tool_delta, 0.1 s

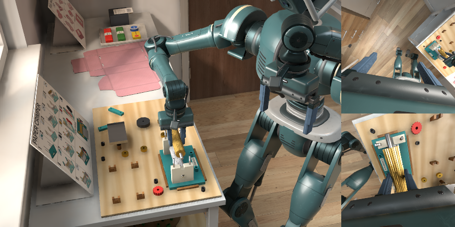R -17 931 1132, 0 100 1, -98 0 -19, 32. L 239 587 789, 0 100 0, -66 0 75, 110. Base. Camera 1065, -2 58 81, 100 4 0

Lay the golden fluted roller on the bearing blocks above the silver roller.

R500499518500500500489 L500500500 B500500500
